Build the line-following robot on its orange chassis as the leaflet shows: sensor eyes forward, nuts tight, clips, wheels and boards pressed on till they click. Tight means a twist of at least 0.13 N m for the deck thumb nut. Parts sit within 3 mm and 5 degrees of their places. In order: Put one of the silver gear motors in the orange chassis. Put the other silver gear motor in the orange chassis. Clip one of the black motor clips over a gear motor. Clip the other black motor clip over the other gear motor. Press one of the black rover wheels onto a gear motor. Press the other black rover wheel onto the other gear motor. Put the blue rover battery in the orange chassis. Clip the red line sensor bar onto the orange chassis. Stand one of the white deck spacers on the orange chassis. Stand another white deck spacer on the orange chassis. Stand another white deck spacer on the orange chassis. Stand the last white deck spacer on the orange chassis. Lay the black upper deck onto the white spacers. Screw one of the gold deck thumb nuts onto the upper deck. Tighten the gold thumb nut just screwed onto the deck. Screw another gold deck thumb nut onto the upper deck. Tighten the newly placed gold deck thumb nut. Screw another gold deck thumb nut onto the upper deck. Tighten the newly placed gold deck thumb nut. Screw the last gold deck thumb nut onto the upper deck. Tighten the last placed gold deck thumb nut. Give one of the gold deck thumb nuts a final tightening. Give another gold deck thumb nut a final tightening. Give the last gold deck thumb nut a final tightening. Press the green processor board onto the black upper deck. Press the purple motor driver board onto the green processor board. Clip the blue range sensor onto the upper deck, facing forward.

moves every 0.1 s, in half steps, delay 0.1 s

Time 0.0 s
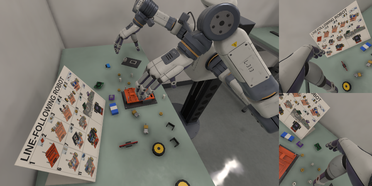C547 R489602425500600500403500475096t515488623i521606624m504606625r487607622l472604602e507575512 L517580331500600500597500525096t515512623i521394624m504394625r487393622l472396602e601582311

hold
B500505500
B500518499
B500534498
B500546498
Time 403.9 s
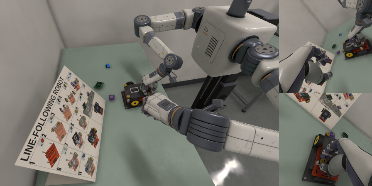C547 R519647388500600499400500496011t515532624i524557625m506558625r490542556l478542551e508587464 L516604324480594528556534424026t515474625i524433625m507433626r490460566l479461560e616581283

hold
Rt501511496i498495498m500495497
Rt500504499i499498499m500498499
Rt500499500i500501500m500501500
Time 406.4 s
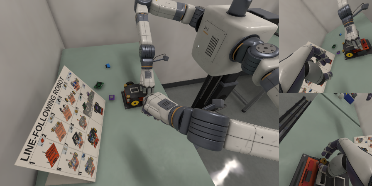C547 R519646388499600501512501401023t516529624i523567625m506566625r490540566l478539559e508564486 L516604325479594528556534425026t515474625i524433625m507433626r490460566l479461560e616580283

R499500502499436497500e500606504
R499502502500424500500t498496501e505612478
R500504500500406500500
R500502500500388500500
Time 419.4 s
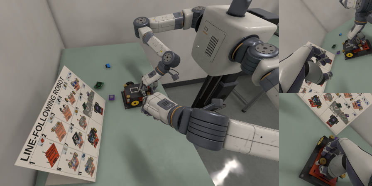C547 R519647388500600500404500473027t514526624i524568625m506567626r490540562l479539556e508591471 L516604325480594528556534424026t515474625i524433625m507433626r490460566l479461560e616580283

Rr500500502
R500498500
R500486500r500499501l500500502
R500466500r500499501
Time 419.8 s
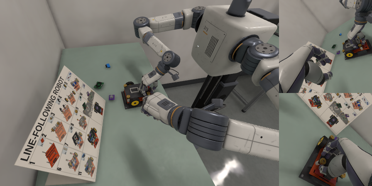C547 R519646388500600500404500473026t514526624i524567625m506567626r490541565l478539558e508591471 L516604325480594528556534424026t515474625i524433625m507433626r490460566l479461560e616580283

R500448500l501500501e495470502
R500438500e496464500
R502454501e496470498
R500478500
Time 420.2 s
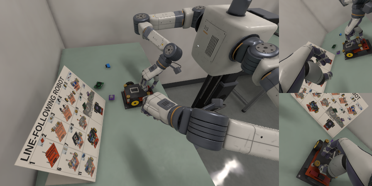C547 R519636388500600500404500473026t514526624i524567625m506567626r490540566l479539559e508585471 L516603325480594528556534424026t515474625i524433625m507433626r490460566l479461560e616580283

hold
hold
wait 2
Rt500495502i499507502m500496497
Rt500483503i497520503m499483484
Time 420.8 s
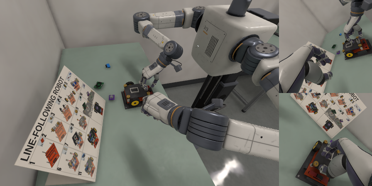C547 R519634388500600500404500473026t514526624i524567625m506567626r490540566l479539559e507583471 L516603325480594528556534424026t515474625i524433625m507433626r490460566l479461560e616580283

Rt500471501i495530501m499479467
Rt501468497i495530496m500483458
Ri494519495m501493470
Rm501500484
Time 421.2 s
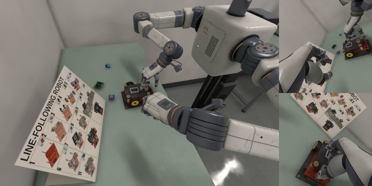C547 R519634388500600500404500473057t514499626i519597627m505545592r490540566l479539559e507583471 L516604325480594528556534424026t515474625i524433625m507433626r490460566l479461560e616580283

Rm501500493
Rm500500496
Rt500499500i500503499
hold
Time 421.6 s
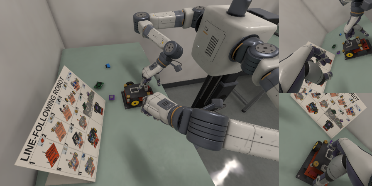C547 R519634388500600500404500473070t515488623i515603625m506544575r490540566l479539559e507583471 L516604325480594528556534424026t515474625i524433625m507433626r490460566l479461560e616580283

hold
R500508500500478500500t500502501i500498501 L491506516
R500518500500454500500t500512501i500488501 L480518535
R498530504500436500500 L467546560
R498536504498426499500t500512500i500488496e502504573 L459568572
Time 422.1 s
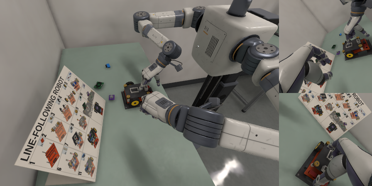C547 R519636388500600500409500458065t515491624i515599626m506544575r490540566l479539559e507584475 L514605328480594528556534424026t515474625i524433625m507433626r490460566l479461560e614581283

R499542502498430499500t500510496i500489488e505506563 L461576572
R500544500498444499500t500512489i501488483e506510546 L467566560
R500530500500468500500t501512484i501490487 L481538533
Rt501509486i501490493 L495512511
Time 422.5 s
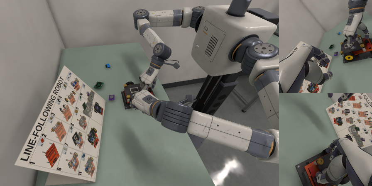C547 R519644388500600500438500422039t515508620i516581614m506544575r490540566l479539559e508585487 L506619342480594528556534424026t515474625i524433625m507433626r490460566l479461560e605586285

Rt501511492i501491498
Rt500505499i500499499 L502500501
Rt500505498i501495498m500500498r500501499l500500499
Rt500502499i500498500m500500499r500501500l500499500
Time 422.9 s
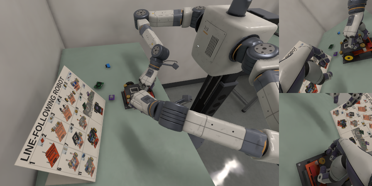C547 R519646388500600500442500419022t517521607i517571607m506544575r490540566l479539559e508585488 L505621343480594528556534425026t515474625i524433625m507433626r490460566l479461560e604587285

Rt500502499r500500501
Rt501503500m500500501r500500501l500500501
Rt500503499i500497499r499500500
Rt500501500i500499500
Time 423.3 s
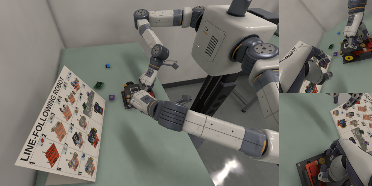C547 R519646388500600500442500419017t517524606i517569607m506543574r490540566l479539560e508586488 L505621344480594528556534424026t515474625i524433625m507433626r490460566l479461560e604587285

Rt500504499i501495499m500500499r500500499l500500499
R500506500t500500501i500501501m500500501r501500500l501500500
R502516501
R503520499m500500501
R501518498
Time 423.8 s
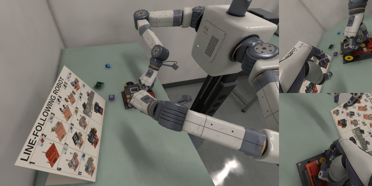C547 R519647389500600500442500419015t517526606i517567608m506543575r491540566l479539559e508587488 L505621344480594528556534424026t515474625i524433625m507433626r490460566l479461560e604587285

R500514500r499500500
R500510500
hold
hold
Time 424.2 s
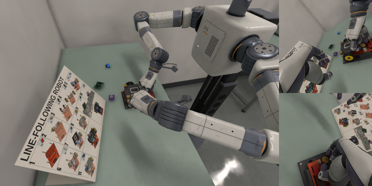C547 R519650388500600500442500419016t517525606i517568608m506543575r490540566l479539560e508589488 L505621344480594528556534424026t515474625i524433625m507433626r490460566l479461560e604587285

Rt500501500i500499500
Rt500505500i500495500
Rt501505500
Ri501495500
Ri501495500
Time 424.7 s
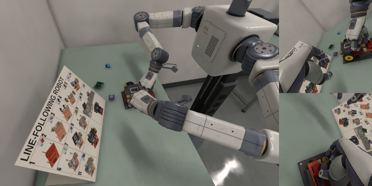C547 R519650388500600500442500419009t517530607i518564608m506543575r490540566l479539560e508589487 L505621344480594528556534424026t515474625i524433625m507433626r490460566l479461560e604587285

Rt500501500i501495500
Rt500498500i500499500
Rt500507496i501492495m500500498r500500499l500500499
Rt502515492i503485490m500500497r500500497l500500497
Rt502520489i504480486m500500497
Rt501517492i503482489m500500497r500500497l501500497
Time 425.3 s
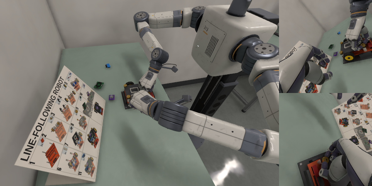C547 R519650388500600500442500419006t518531606i518561608m506543573r490540565l479539559e508589487 L505621344480594528556534424026t515474625i524433625m507433626r490460566l479461560e604587285

R502500501500512500500t501516492i502483490m500500497r500500497l501501497
R502500501500532500500t500511495i501486493m500500497
R499500502500548500500t500508496i501488494m500500497r500500497l500500498e499516467
R499502502500554500500t501511495i503486492m500500497r500501497l500500498
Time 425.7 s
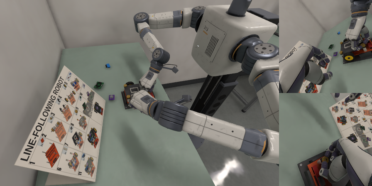C547 R519650388500600500434500425006t517532606i518562608m506543569r490540561l479540555e509590486 L505621344480594528556534425026t515474625i524433625m507433626r490460566l479461560e604587285

R501502503500552500500t502513493i503484490m500500497l500500498
R501502503500552500500t503515492i504482489m500500497r500501498l500501498
R502502501500552500500t504517490i502480487m500500497r500501498
R502502501500552500500t503520489i499480486m500501498l500501499e507518450
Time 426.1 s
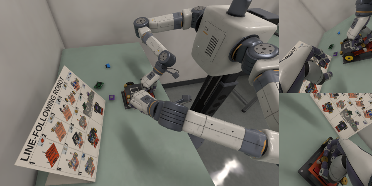C547 R519650389500600499411500454006t517532606i524561608m506543565r490541558l479540552e509595478 L505621344480594528556534424026t515474625i524433625m507433626r490460566l479461560e604587285

R501502503502552501500t505521488i503478485r500501499l500501499
R500502504503552499500m500501499r500501499
R502502505501554498500e509510451
R503502503500552500500e505490450
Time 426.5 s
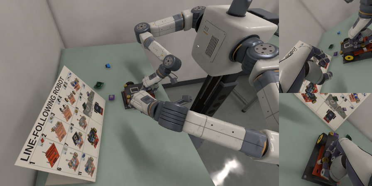C547 R519650389500600500401500489006t514532607i518561609m506544563r490542556l478542551e511599468 L505621343480594528556534425026t515474625i524433625m507433626r490460566l479461560e604587285

R502502501502540501500e501480459
hold
hold
Rt509521487r499501500
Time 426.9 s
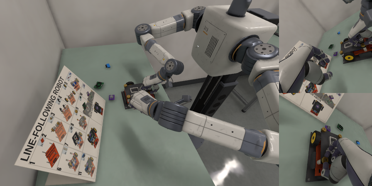C547 R519650389500600500401500516006t513532607i519561608m506545563r490542556l478542551e511596460 L505621343480594528556534425026t515474625i524433625m507433626r490460566l479461560e604587285

hold
Rt506515492i502484490
Rt501505498i500495498r501500500e498492499
Rt498498500i499501500r501499500
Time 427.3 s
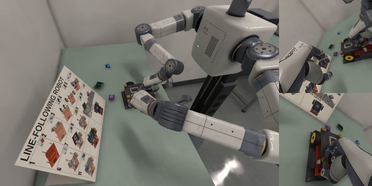C547 R520650389500600500401500516005t514532607i520561608m506545563r490543556l478542551e511596460 L505621344480594528556534424026t515474625i524433625m507433626r490460566l479461560e604587285

R501500498t498496501i498503500
R500500500500500500500t499494501i499507500m500500501e498494499
R500500500t501492500i498509499m500499505r500499504l500499501e498492499
Rt503496499i498506499m500499506l501498505
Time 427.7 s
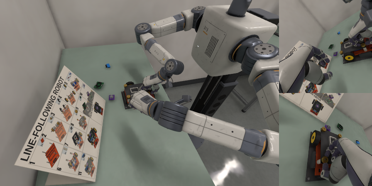C547 R520650389500600500401500516011t513529607i519564608m506545563r491542556l478542551e511595460 L505621343480594528556534425026t515474625i524433625m507433626r490460566l479461560e604587285

Rt503499499i499502499m500500506r499499507l500499504
Rt503501500i500499500m500500506l500499503
Rm500500505r500499505l501498503e498492499
R500500500500490500500m500500504r500500502l501499503
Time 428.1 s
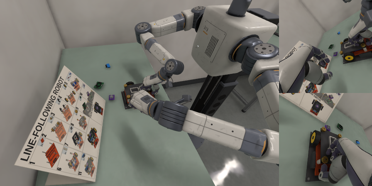C547 R520650389500600500401500516017t516525606i517569607m506544570r490541563l478540555e511594460 L505621344480594528556534424026t515474625i524433625m507433626r490460566l479461560e604587285

R498500499500454500500m500500502r500500502e487468534
R497502501500416500500
R497500501500396500500l500500501
R499500502499398497500l500500501
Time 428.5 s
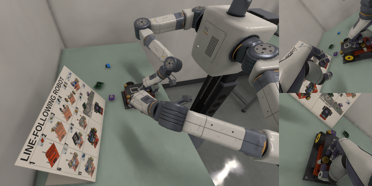C547 R519650389500600500401500486016t517525607i517569608m506544574r490540566l479539558e509589466 L505621343480594528556535425026t515474625i524433625m507433626r490460566l479461560e604587285

R498498499498416499500l500500501
R498498499498440499500
R499498497500466500500
R500500500
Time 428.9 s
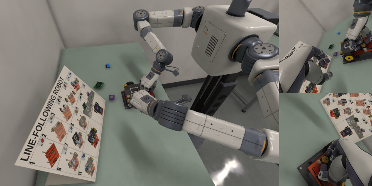C547 R519650389500600500426500433016t517525607i517569608m506544574r490540566l479539559e507584481 L505621344480594528556534424026t515474625i524433625m507433626r490460566l479461560e604587285

hold
hold
Rt500501500i500499500
Rt500505500i500495500
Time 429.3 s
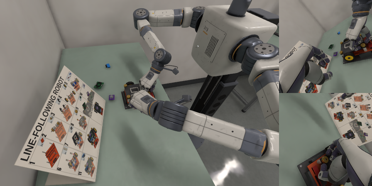C547 R519650389500600500430500429016t517525607i517569608m506544574r490540566l479539559e507583483 L505621344480594528556534424026t515474625i524433625m507433626r490460566l479461560e604587285

hold
Ri500495500
Ri501495500
Rt501501500i501495500
